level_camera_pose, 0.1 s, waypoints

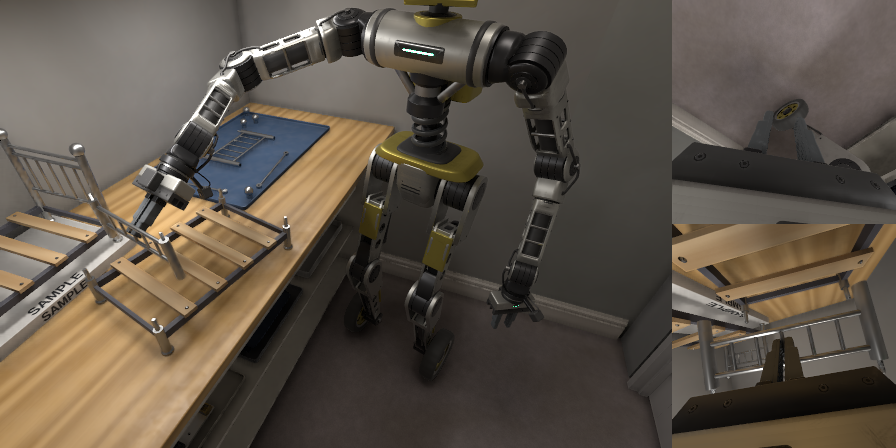R -381 459 568, -46 56 -69, 83 0 -55, 4. L 491 918 703, 0 100 0, -99 0 -12, 30. Base. Camera 1430, 0 62 79, 100 0 0
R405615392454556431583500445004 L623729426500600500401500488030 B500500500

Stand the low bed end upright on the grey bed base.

R401614374452550428583500444000 L623730426500600500401500489030
